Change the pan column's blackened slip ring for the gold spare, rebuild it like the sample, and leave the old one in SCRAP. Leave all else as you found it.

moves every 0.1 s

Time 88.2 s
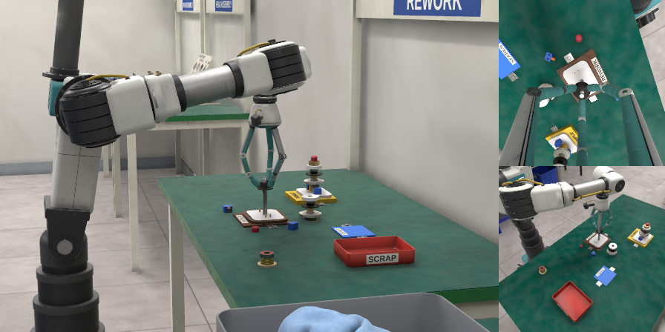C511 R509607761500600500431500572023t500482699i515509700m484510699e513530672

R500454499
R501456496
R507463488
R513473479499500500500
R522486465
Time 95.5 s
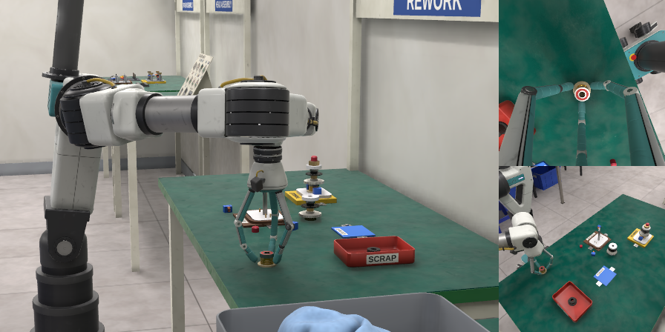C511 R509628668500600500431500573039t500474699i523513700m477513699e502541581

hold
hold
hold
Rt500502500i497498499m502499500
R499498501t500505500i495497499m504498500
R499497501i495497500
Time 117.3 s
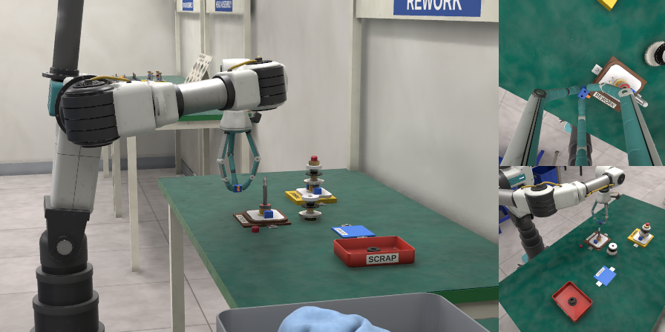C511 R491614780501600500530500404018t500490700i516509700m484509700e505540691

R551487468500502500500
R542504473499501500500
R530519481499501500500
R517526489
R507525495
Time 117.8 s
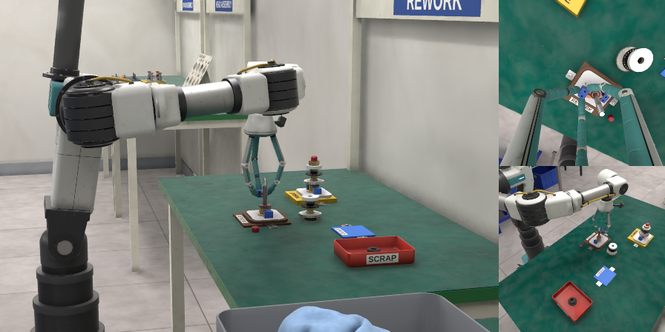C511 R507616770500600500528500404018t500490700i516509700m484509700e511541681

R502517499
hold
hold
hold
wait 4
R498499501
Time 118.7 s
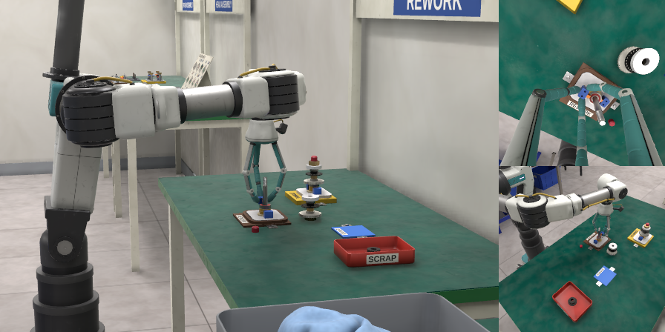C511 R507620770500600500528500404018t500490700i516509700m484509700e511544681

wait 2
R498502500500501500500
R498504499500503500500
R498506499
R499506499
R499506500
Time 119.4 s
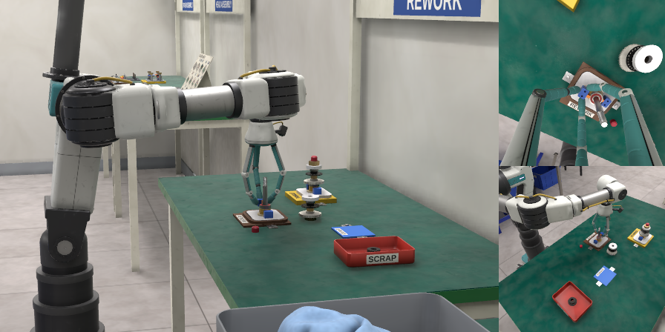C511 R507621770500600500526500403018t500490700i516509700m484509700e511544681

R499505500
R499505501
R499504501
R499503501
hold
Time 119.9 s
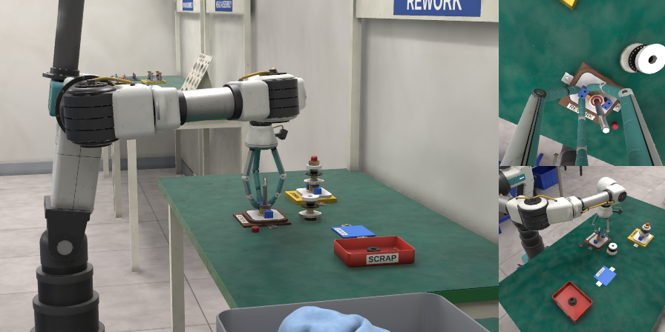C511 R507624770500600500525500403018t500490700i516509700m484509700e512546681

hold
hold
R499502500
R499504500
hold
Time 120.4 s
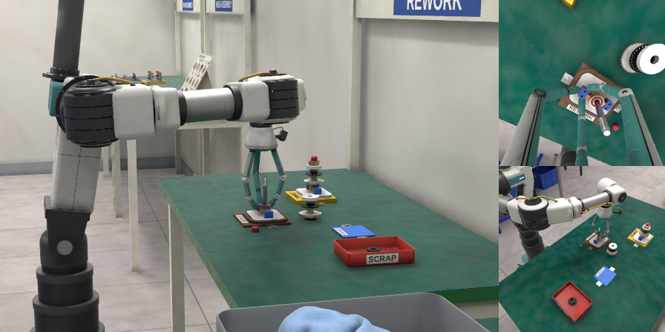C511 R507625770500600500525500403018t500490700i516509700m484509700e512546681

hold
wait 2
Rt500501500i496499499m504499499
Ri499500500m501500500
Rt500499500i501500500m499500500
R498498501t500498500i501501500m499501500
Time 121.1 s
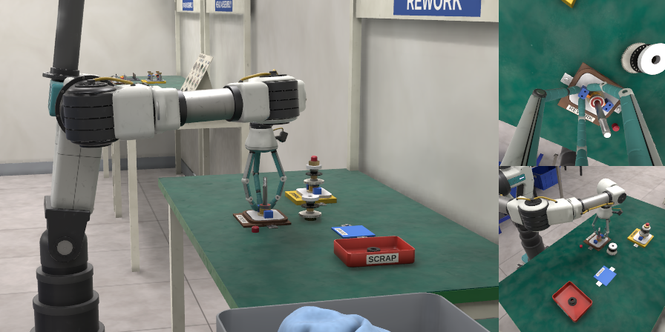C511 R507625770500600500525500403020t500489700i517509701m483509701e512546681

R498491501t500497500i502501500m498501500
R498480501t500497500i502502500m498502500
R499464500t500493500i504503500m496503500
R500449500t500487500i507505499m493505499
R502438499500499500500t500484500i511506499m489506499
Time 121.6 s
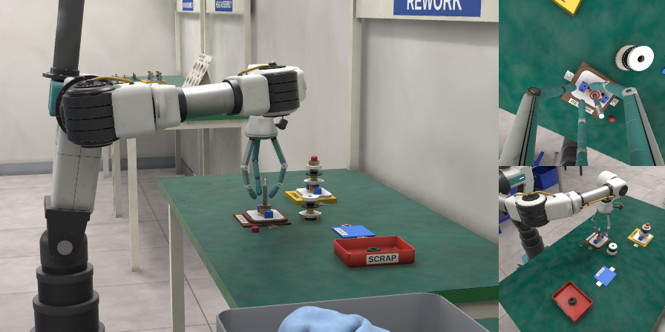C511 R507615770500600500526500403038t500477700i523514700m477514700e511542681

R505433499500496500500t500483500i513507499m487507499
R514440496500490500500t500487500i511506500m489506500
R525453494500482500500i505503500m495503500
R541473489500472500500i501500500
R554492486500464500500m501500500
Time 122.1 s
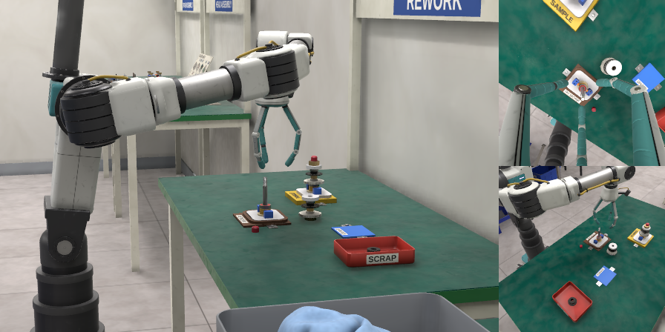C511 R515596768500600500544500410066t500462700i534520700m466520700e511532679

R561509485500460500500
R561522485500460500500
R550534487500467499500
R536541490500475499500
R520539495500485499500
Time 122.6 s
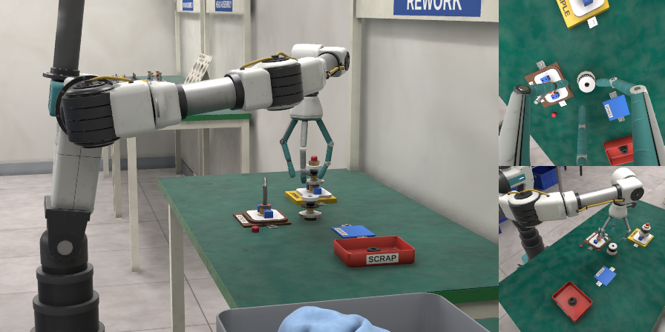C511 R536606763500600500579501438065t500462700i534519700m466520700e513538676

R510532498500492499500
R503520500
hold
hold
hold
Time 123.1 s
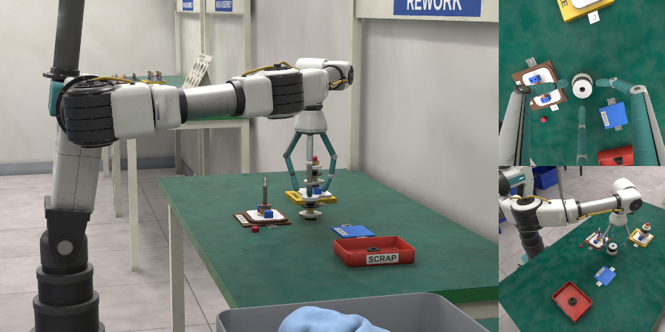C511 R537613762500600500581500442065t500462700i534519700m466520700e514542676

hold
R499507500
R499514500
R500523500
R499527501
R499530500
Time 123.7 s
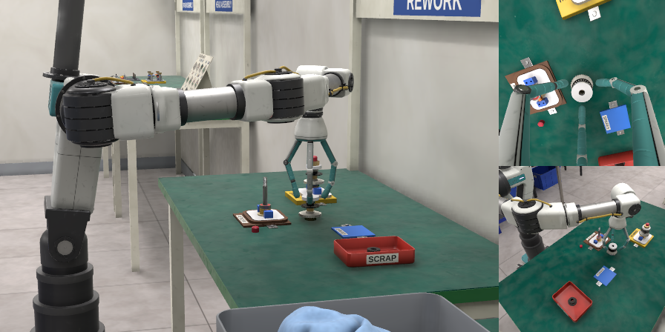C511 R538618762500600500581500442065t500462700i534519700m466520700e514545676

R499529500
R499525500
R499519500
R499511501
R498506501
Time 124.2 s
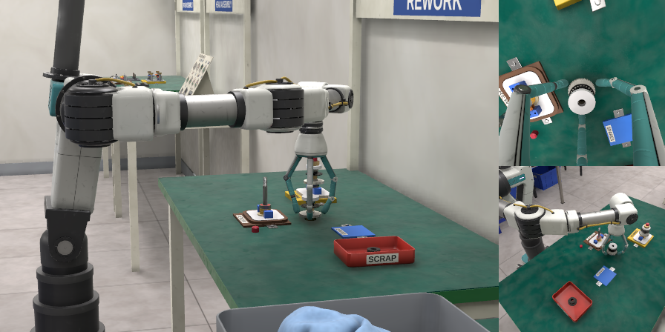C511 R538628762500600500581500442065t500462700i534519700m466520700e514550676

hold
hold
hold
hold
R499498500t500506500i495498500m505497500
R499498500499500500500
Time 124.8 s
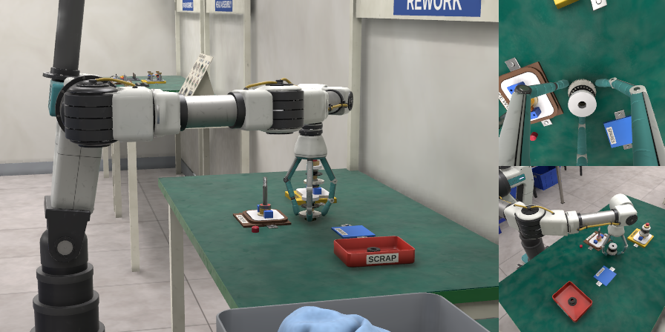C511 R538629762500600500581500442059t500465700i532518700m469519700e514551676

R499497500t500506500i495498500m505497500
R499497501t500506500i495497500m505497500
R499497501t500506500i495497500m505497500
R499497501t500502499i499499499m501499499
Rt500505498i494496498m507496498
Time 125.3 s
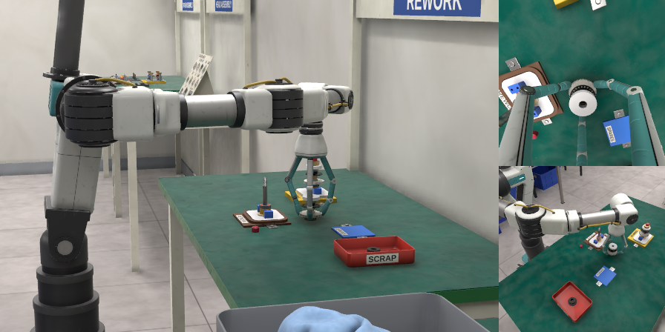C511 R538628762500600500581500442051t500470700i528517700m472517700e514550676

R498496500t500509497i488493496m512492496
R498491500t500512497i485491496m516491496
R498485500m515491496
R498477500
R497470501
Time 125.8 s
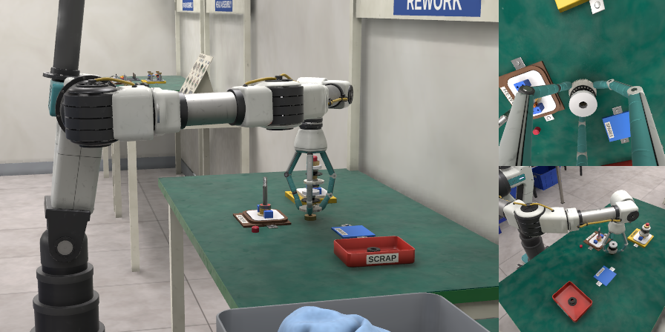C511 R538624762500600500581500442049t500471699i527516699m473516699e514548676

R494466500
R491464500
R486465500
R483466500
R478469500
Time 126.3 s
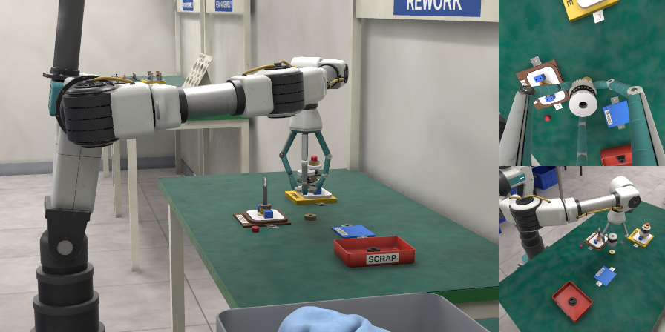C511 R534611762500600500581500442049t500471699i527516699m473516699e514542675

R475471500
R472475499
R470477500
R467479499
R466481500
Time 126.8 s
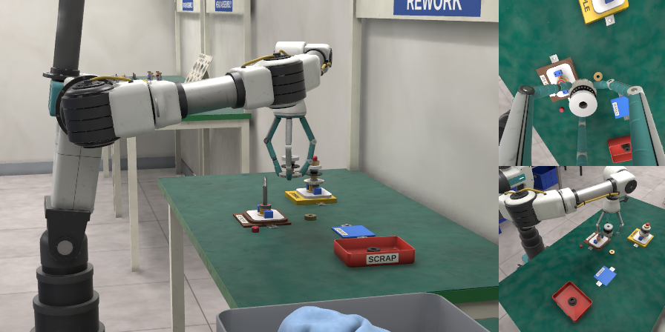C511 R523602762500600500581500442049t500471699i527516699m473516699e514536673

R466482500
R467483500e498488500
R470486499500500501500
R473490499
R479499499
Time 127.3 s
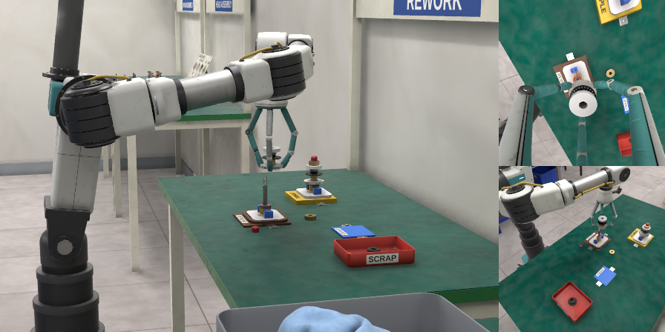C511 R512597761500600500581500442049t500471699i527516699m473516699e514532673

R485506500
R490511500
R494513501
R497509501
hold
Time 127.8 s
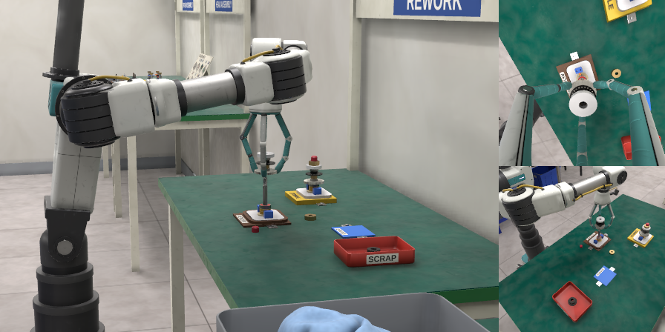C511 R509601761499600500581500442049t500471699i527516699m473516699e514534672

hold
R499500500
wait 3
R498502501500500499500
R497504502
R497507502
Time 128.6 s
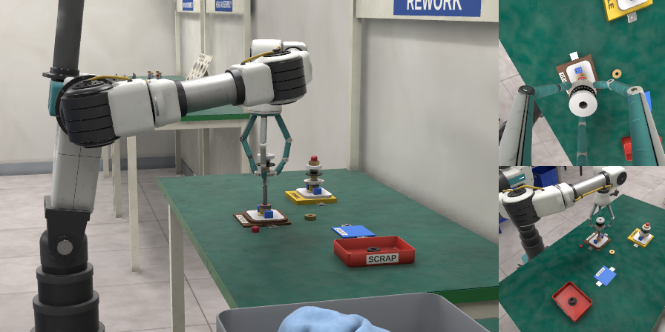C511 R509602761500600500581500442049t500471699i527516699m473516699e514534672

R497509502
R498511501
R498514501
R499516501
R499518500i485491496m516492496
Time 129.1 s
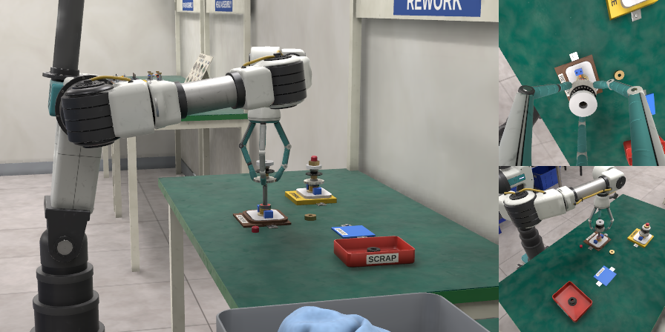C511 R509606762500600500581500442049t500471699i527516699m473516699e514537673

R499520500
R499520500
R499520501
R499520501
R499520501
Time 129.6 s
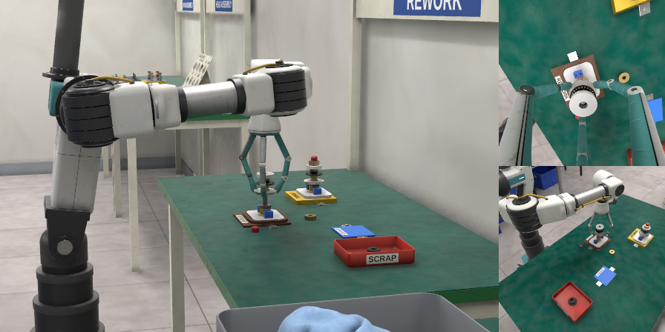C511 R509614762500600500581500442049t500471699i528516699m474517699e515541673

R499519500
R499516500
R499513500
R499509500
hold
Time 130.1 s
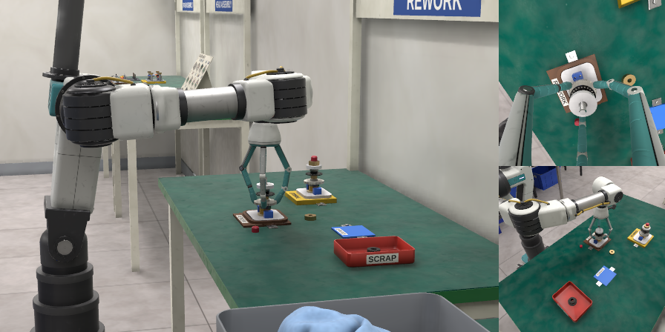C511 R509621761500600500581500442049t500471699i528516699m474517699e515545673

hold
R498499501
Rt500510498i484492496m515491496
hold
Rt500508499i488494498m511493497
Rt500503499i496498499m504498499
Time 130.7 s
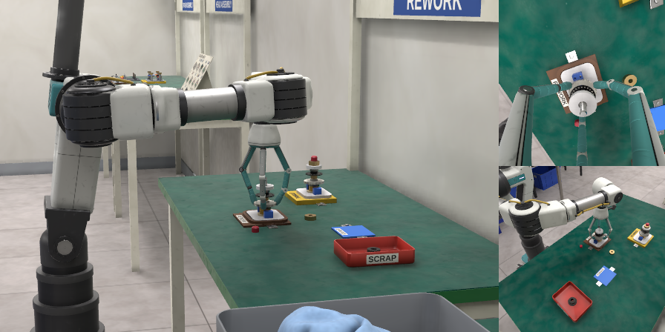C511 R509621762500600500581500442049t500471699i527517699m473516699e515545673

Rt500499500i501500500m500501500
Rt500499500i501500500m499501500
R499498500t500498500i502500500m499501500
R499491500t500498500i502501500m498501500
R499481500t500498500
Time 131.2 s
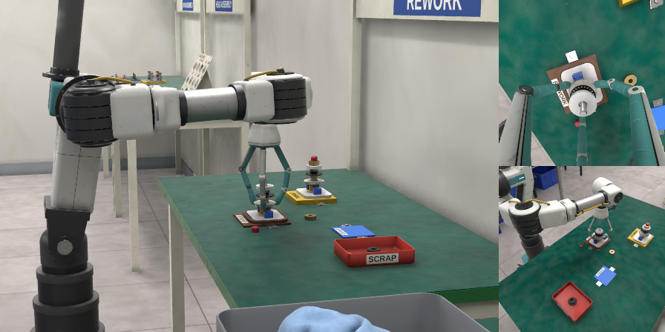C511 R509621761500600500581500442054t500468699i530518699m471518699e515545673

R499470501t500498500
R499462501t500498500i499500500m499500500
R499456501500499500500t500498500i500499500
R501452501500498500500m499499500
R506452501500491500500
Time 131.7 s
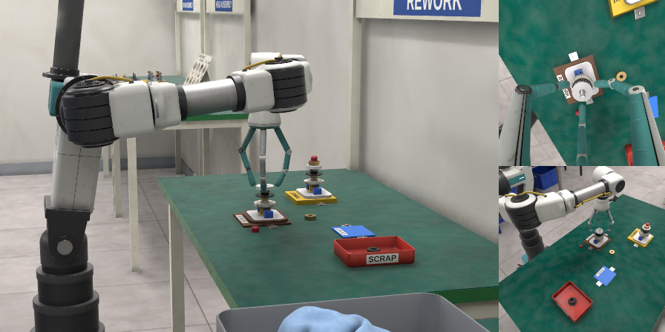C511 R509607762500600500582500442057t500465699i531517699m470518699e514538672

R514455501499482500500
R526468501499468500500
R537484501500455500500
R546503502500444500500
R552518502500438500500
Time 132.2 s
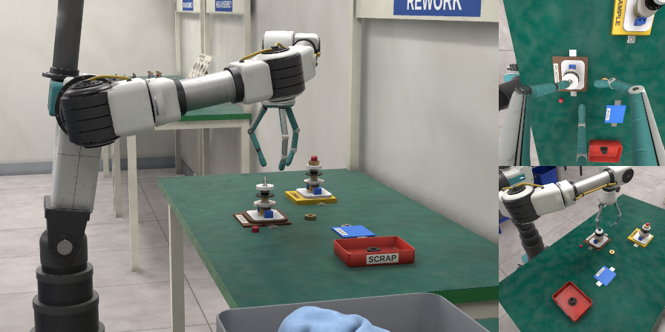C511 R519596762500600500598500480057t500465699i531517699m470517699e513533673

R551534502500438499500
R548546502500442499500
R537554501500454499500
R526555500500467499500
R514547500500481499500
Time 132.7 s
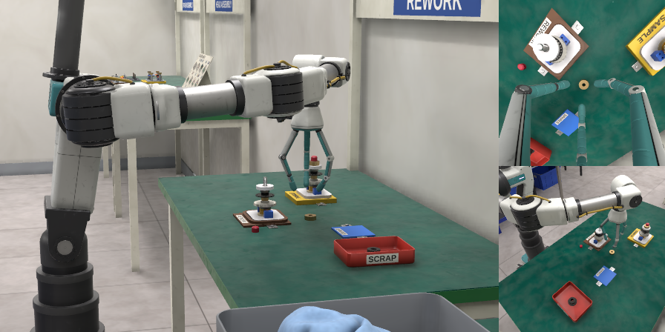C511 R535611762500600500590500544057t500465699i531517699m469517699e514543676

R506536500500490499500
R502522500
hold
hold
hold
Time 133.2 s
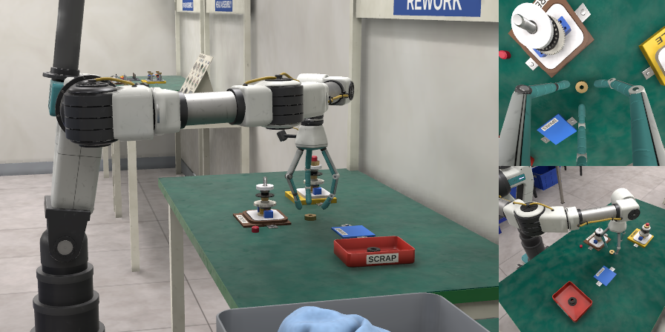C511 R538622762500600500583500555057t500465699i531517699m469517699e514548676

hold
R498508500t500502500i498499500m502499500
R498516500t500508500i493496500m504498500
R498521500t500504500i491496500m504498500
R499519501t500504500i496498500m504498500
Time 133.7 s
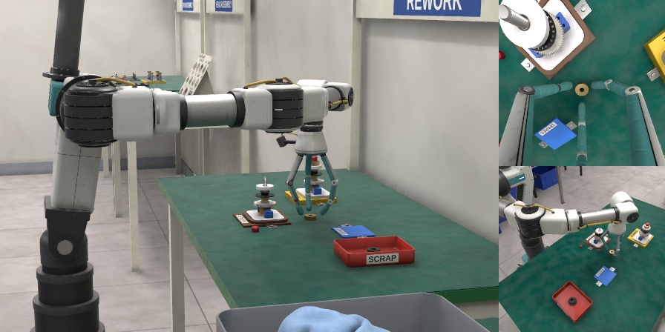C511 R538626762500600500583500555046t500471699i525514699m473516699e514550676

R498513500t500504500i497499500m504498500
Ri499499500m504498500
Rt500502500i495497499m504498499
R499500501t500506498i490494497m510494497
Rt500501500i499499500m502499500
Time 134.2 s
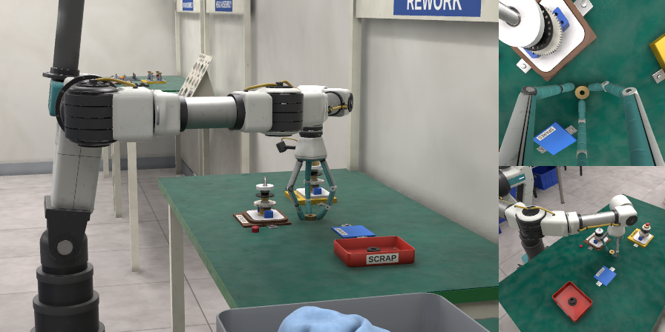C511 R538630762500600500583500555033t500476699i518511698m480512698e514552676

R499499501t500499501i504502501m498501501
Ri506504502
Rt500501501i499500501m501499501
Rt500505500i496498500m504498500
R498499499501500501500t500505500
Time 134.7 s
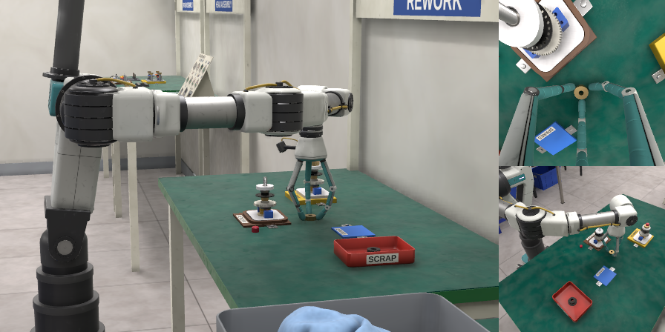C511 R538630762500600500583500555030t500479700i519511699m481511699e514552676

Rt500506500i496497500m505498500
Rt500505500i496498500m504498500
R499499500500500500500t500501500i496498500m499500500
R499498500t500504498i496498498m504497498
R499491500t500508497i492495497m510493496
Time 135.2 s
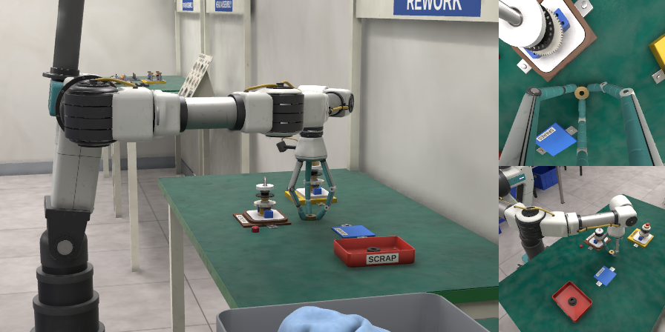C511 R538630762500600500583500555026t500481699i516510699m482511699e514552676

R499481500t500509497i491494496m512493496
R496464500500498500500i491494497
R491451500500495500500m510493497
R480441500500488500500
R468438500500481500500i490494497m510493497
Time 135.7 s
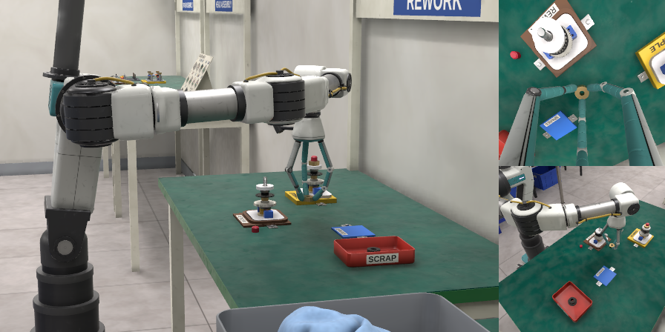C511 R535615762499600501580500560024t500482699i516509699m483511699e514545675

R454442500500472500500t500510497i489494496m512492496
R445449499499466500500t500511497i487493495m514491495
R443458499499464500500
R447466499499467500500i487492495
R456479499500473500500
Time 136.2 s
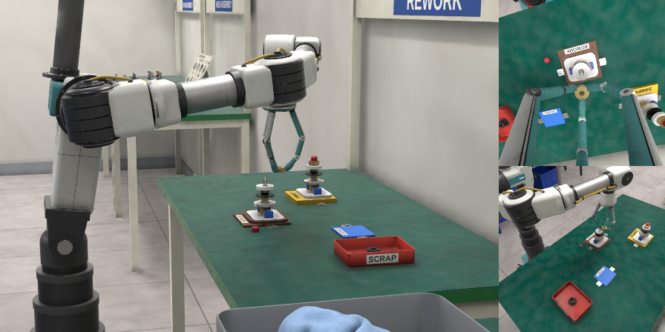C511 R516597761500600500548500588024t500482699i515509699m483511699e514535673

R467492500500479500500
R479504500500487500500
R488512501
R494511501500497501500
R497507501t500507498i491495497m510493497
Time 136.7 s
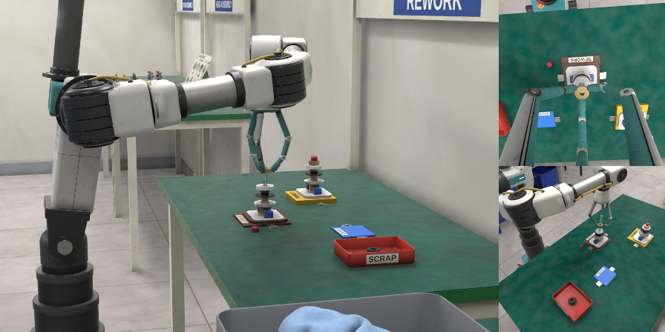C511 R509599761500600500534500594024t500482699i516509699m483511699e514536673

hold
hold
hold
R498502500
R498505500499500499500
R498507500
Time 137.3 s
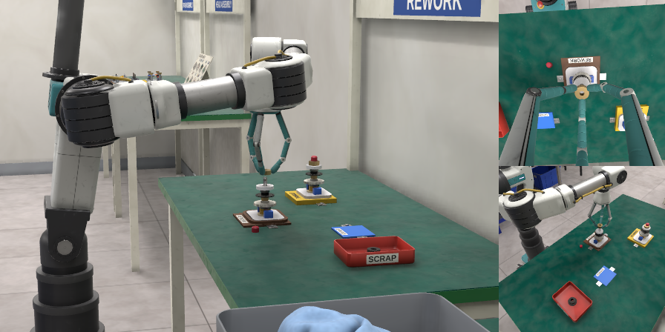C511 R509600761499600501534500594024t500482699i515509699m483511700e514537672

R498508501
R498509501
R499509500
R499509500
R499509500
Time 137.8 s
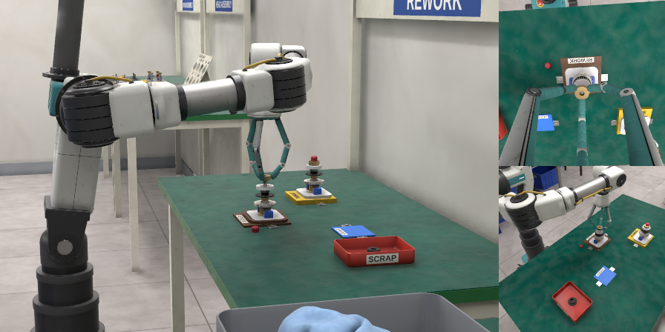C511 R509603761500600500534500594024t500482699i515509699m483511700e514538673

hold
hold
R499501501
hold
hold
hold
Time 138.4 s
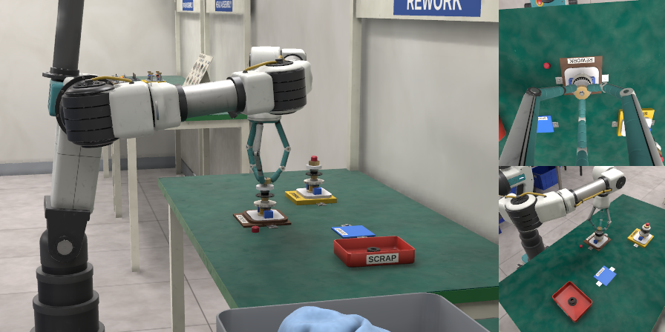C511 R509606761500600500534500594024t500482699i516509699m483510699e515539673

R499500501500524500500
R499500501500549500500t500506499i492495498m510494497
R499500501500570500500i492496498
R499500500500579500500
R499500500500582500500t500508498i490496497
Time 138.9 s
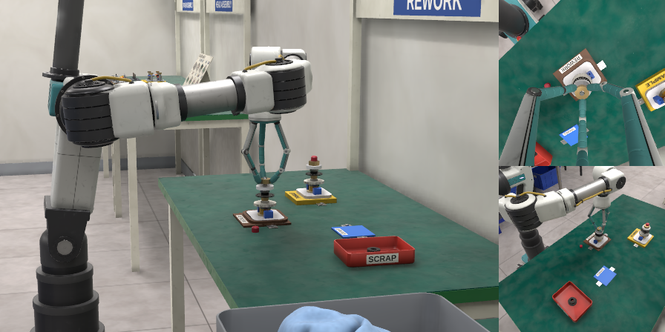C511 R509606761500600500586500552025t500482700i517509699m484511699e515539673

R499500500500583500500i489496496m510492496e500494499
R499500500500584500500t500508497i488495496m510491496
R499500500500584499500i488496496
R499500500500584499500
R499499500500584500500t500508498m509492496
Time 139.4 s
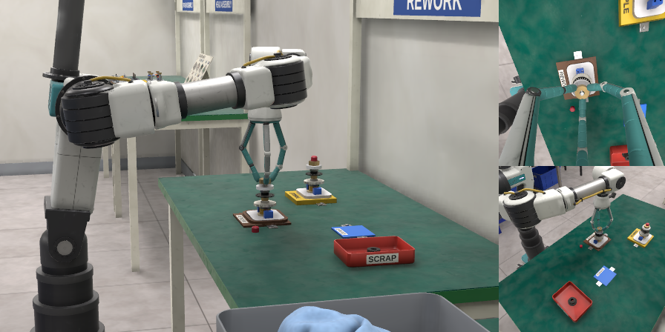C511 R509606761500600500585500448024t500482699i516509699m484511699e514536672

R499499500500584500500
R499499500500584500500
R499500500500584500500
R498500500500584500500
R498500500500584500500t500506499i492498498m506494498
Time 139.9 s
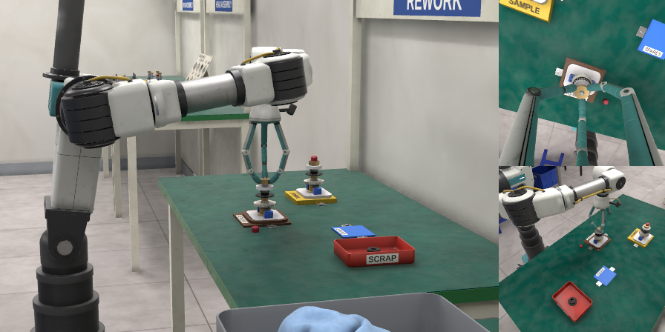C511 R509606761500600500492500400024t500482699i516509699m484510699e514535672

R498499501500584500500
R498499501500584500500
R499500501500584500500t500508498i490498498m507493498
R499500501500584500500t500507498i491498498
R499500501500584500500i492498498m506494498
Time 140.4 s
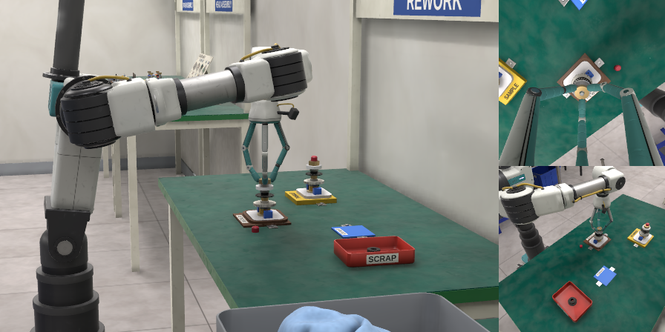C511 R509606761500600500407500462025t500482700i516509699m483510699e514533672

R499500501500583500500i491497497m507493497
R499500501500583500500t500505498i492497497e497489503
R499500501500584500500t500506498i491497497m508493497
R499499501500584500500t500507498i490496497m509492497
R499500501500584500500i491497497m508493497
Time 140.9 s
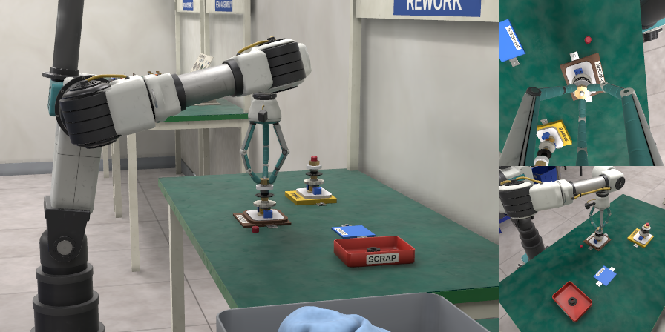C511 R509606761500600500424500565024t500482699i516509699m483510699e513528672

R499499500500580500500t500506499i491497498m507493498
R500500501500560500500i492497498
hold
Rt500507498i490496497m508493497
Rt500506498i491497497m507493497
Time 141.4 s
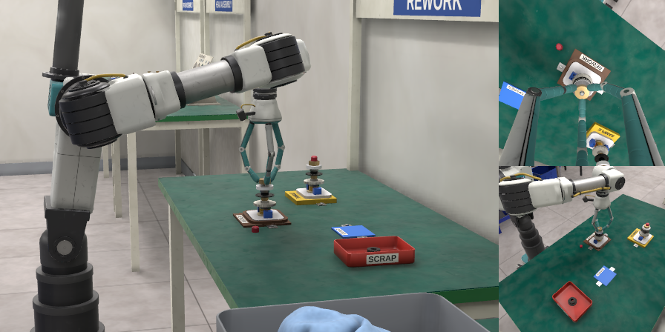C511 R509606761500600500476500597025t500482700i516509699m484510699e512526672

Rt500507498i490496497m508493497
Rt500508498i489496497m509492497
Rt500506498i491497497m507494497
R499499500t500502499i497499499m502498499
R499499500500496500500t500499500i501500500m499500500
R499499500500476500500t500499500i501501500m499500500
R499499501500451500500t500498500i501501500m498501500
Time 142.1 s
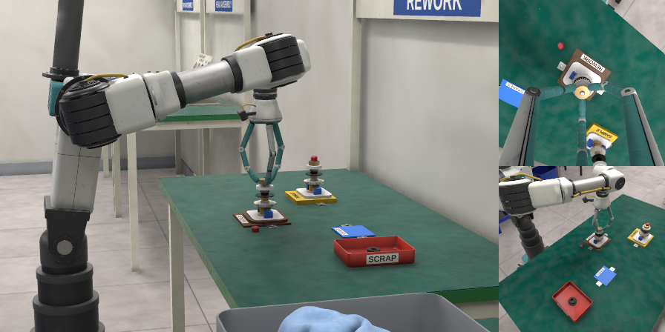C511 R509606761500600500467500594028t500480699i518511699m482511699e512526672

R499499501500431500500t500497500i502501500m498501500
R498499501500421500500t500496500i503501500m497502500
R498499500500417500500i502501500m498501500
R499499500500416499500t500498500
R499499500500415499500
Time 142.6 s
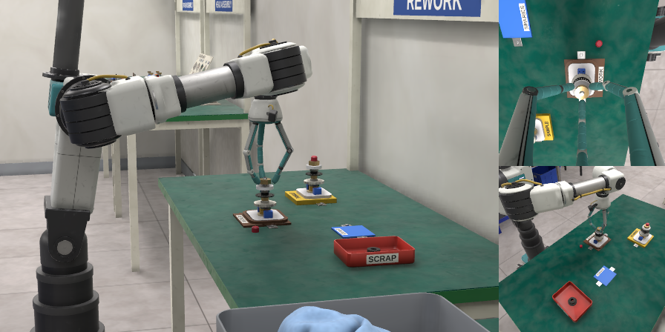C511 R509606761500600500402500520035t500476699i521512699m480513699e513530672

R499499501500415499500
R498499501500415500500
R498500501499415500500
R498500501499415500500
R499499501500415500500
